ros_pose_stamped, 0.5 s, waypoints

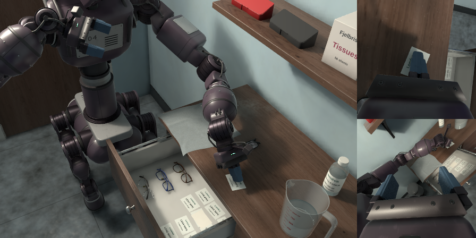R 469 -61 1255, 43 82 -38, 80 -54 -27, 94. L 894 211 873, 69 0 -72, 0 -100 -1, 0. Camera 1466 -337 1826, -65 36 -67, 48 88 1
right_pose: {position: {x: 0.4687, y: -0.0607, z: 1.2550}, orientation: {x: -0.767, y: -0.322, z: -0.427, w: 0.355}}
right_gripper: {position: 0.0940}
left_pose: {position: {x: 0.8941, y: 0.2113, z: 0.8732}, orientation: {x: -0.927, y: 0.002, z: -0.375, w: 0.003}}
left_gripper: {position: 0.0000}

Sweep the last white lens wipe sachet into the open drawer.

right_pose: {position: {x: 0.4691, y: -0.0607, z: 1.2547}, orientation: {x: -0.767, y: -0.322, z: -0.427, w: 0.355}}
left_pose: {position: {x: 0.8856, y: 0.1583, z: 0.8677}, orientation: {x: -0.927, y: 0.002, z: -0.375, w: 0.003}}
